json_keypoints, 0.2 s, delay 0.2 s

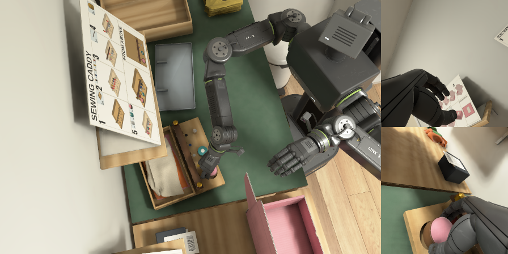R 585 77 54, 0 0 -100, 92 40 0, 43, tips 13 9 104, 20 65 106, 5 65 105, -9 36 47, -18 35 42. L 492 242 490, 84 4 -54, -54 -3 -84, 26, tips 13 -20 104, 18 -59 105, 4 -59 105, -11 -60 102, -23 -61 92. Base. Camera 776 379 1458, -14 -33 -93, -87 49 -4
{"right": {"points": [585.2, 77.1, 173.9, 556.0, 63.9, 54.0, 613.7, 89.2, 53.7], "thumb": [13.0, 9.3, 104.4], "index": [20.0, 64.5, 105.5], "middle": [5.4, 65.2, 105.2], "ring": [-8.8, 35.9, 46.7], "little": [-18.3, 34.9, 42.3]}, "left": {"points": [391.1, 237.3, 555.5, 479.2, 241.3, 470.9, 504.3, 242.7, 509.6], "thumb": [12.8, -20.2, 104.4], "index": [17.9, -58.7, 105.2], "middle": [3.6, -59.3, 105.2], "ring": [-10.7, -59.7, 102.4], "little": [-23.1, -60.8, 92.1]}, "base": [0.0, 0.0, 0.000]}

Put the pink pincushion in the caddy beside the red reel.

{"right": {"points": [586.8, 78.8, 170.7, 564.5, 68.6, 50.8, 608.4, 88.0, 50.6], "thumb": [14.0, 27.3, 101.7], "index": [19.1, 55.4, 104.2], "middle": [5.2, 56.0, 103.1], "ring": [-8.5, 35.7, 46.8], "little": [-18.0, 34.9, 42.3]}, "left": {"points": [391.1, 236.9, 555.5, 479.2, 241.0, 471.1, 504.2, 242.3, 509.6], "thumb": [12.9, -20.0, 104.4], "index": [17.8, -58.2, 105.4], "middle": [3.6, -59.3, 105.3], "ring": [-10.7, -59.1, 101.7], "little": [-23.0, -60.6, 92.1]}, "base": [-0.1, -0.1, 0.000]}
